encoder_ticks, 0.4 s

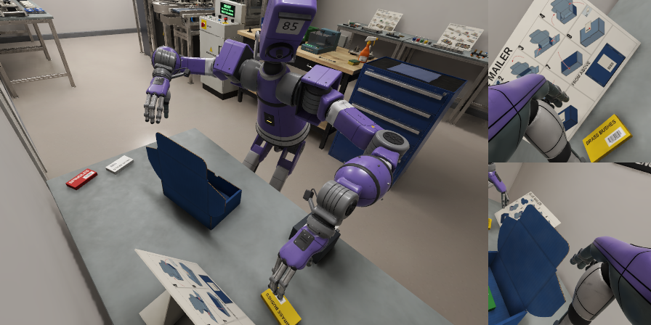R joints 66 77 -19 131 80 -54 16, 472 -204 289, 31 21 -93, 76 53 37, 96, tips 15 -14 122, 21 107 124, 4 108 125, -13 108 121. L joints 107 69 -80 84 78 -51 -9, 604 413 152, 8 21 -98, -93 37 0, 96, tips 16 12 123, 21 -106 124, 4 -106 126, -12 -107 122. Torso joints 411. Base. Camera 943 442 739, -66 -40 -63, -58 81 10
2793,2923,1826,3544,2959,1435,2227,96,15,-14,122,21,107,124,4,108,125,-13,108,121,3262,2828,1140,3002,2941,1466,1951,96,16,12,123,21,-106,124,4,-106,126,-12,-107,122,411,0,0,2048

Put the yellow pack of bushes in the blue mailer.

2792,2927,1829,3549,2958,1437,2232,96,16,-14,122,21,107,123,4,108,125,-13,108,121,3262,2833,1141,3006,2941,1467,1951,96,16,12,123,21,-106,124,4,-107,126,-12,-107,122,411,32,-9,2060
